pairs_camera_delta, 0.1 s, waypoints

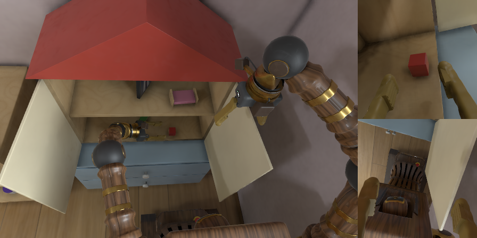R 155 0 560, -13 50 85, 99 -1 16, 100. L -87 55 1051, 85 2 53, 26 85 -46, 58. Camera 1500, 13 -50 -85

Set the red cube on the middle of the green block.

R: position x=+0 y=+0 z=-1 rotation rx=+0.0 ry=+0.0 rz=+0.0 | L: position x=+7 y=+1 z=+5 rotation rx=+0.2 ry=+0.1 rz=-0.6
